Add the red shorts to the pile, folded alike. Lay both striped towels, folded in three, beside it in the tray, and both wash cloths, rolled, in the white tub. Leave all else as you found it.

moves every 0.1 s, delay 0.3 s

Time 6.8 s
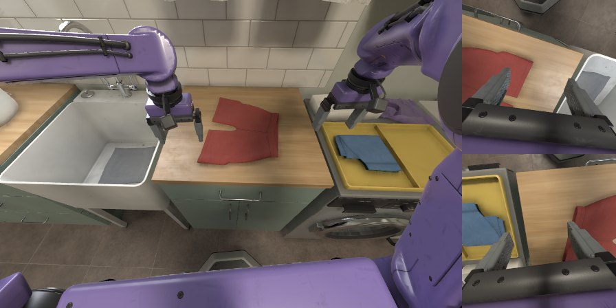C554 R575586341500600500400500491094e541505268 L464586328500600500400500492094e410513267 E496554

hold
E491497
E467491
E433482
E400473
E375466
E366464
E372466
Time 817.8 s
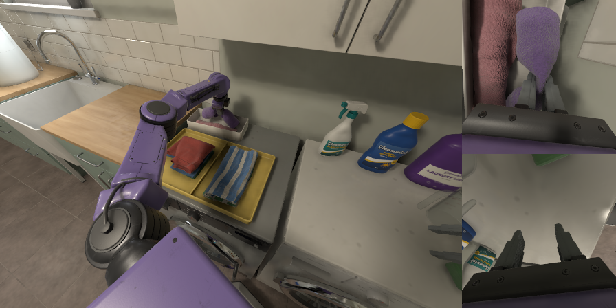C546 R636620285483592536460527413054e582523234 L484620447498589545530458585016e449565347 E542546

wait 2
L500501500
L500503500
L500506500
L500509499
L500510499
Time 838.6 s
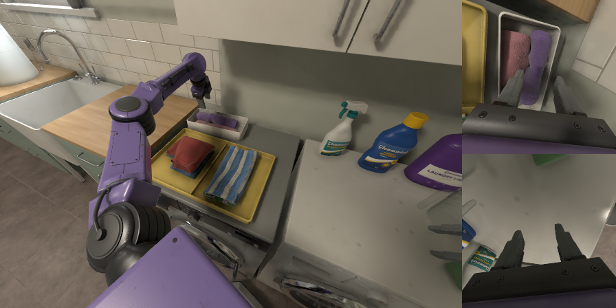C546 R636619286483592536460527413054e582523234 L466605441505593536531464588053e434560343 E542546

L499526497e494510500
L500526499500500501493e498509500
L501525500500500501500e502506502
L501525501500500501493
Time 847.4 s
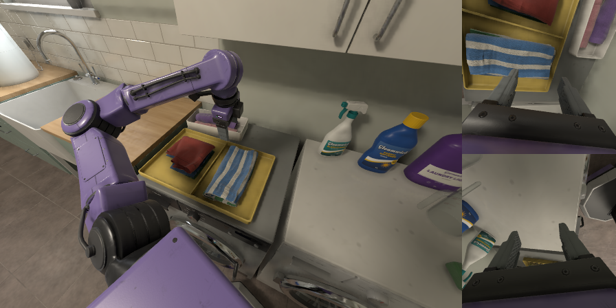C546 R627596274485592536460527413070e564510226 L498584359507597525536474590069e416556333 E542546

L509499478498501499500
L504500489
hold
hold
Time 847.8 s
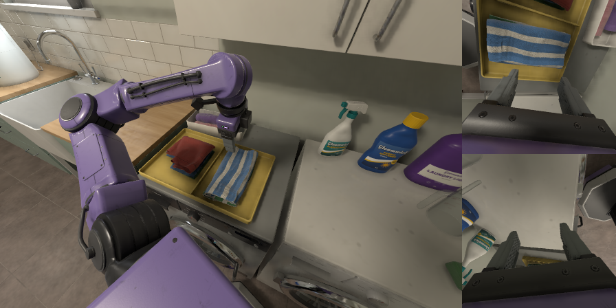C546 R625593273486592536460528413070e561509225 L503583346509597523537475590069e417553333 E542546

hold
hold
hold
hold
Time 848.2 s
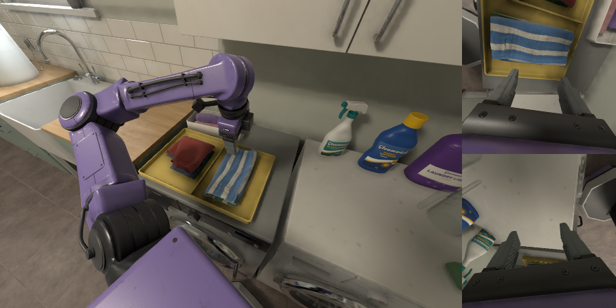C546 R625593273486592536460528413070e561509225 L503583345509597523537476590069e417552333 E542546

hold
hold
hold
hold
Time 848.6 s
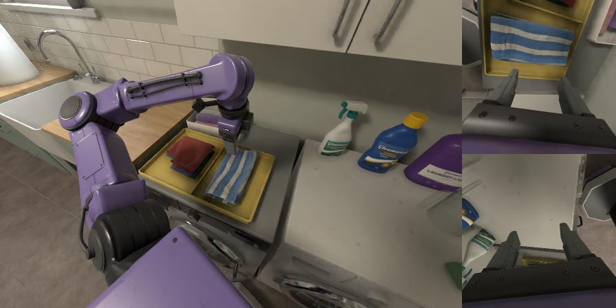C546 R625593273486592536460528413070e561509225 L503583345509597522537476590069e417552333 E542546

hold
hold
hold
hold
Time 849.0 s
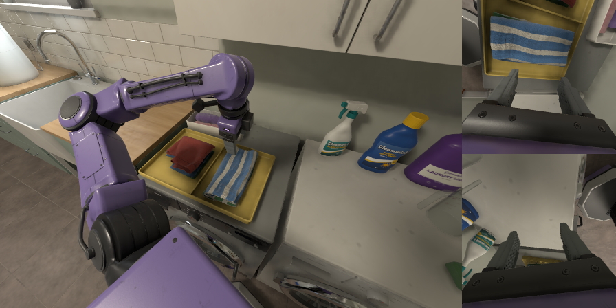C546 R625593273486592536460528413070e561509225 L503583345509597522537476590069e417552333 E542546

done
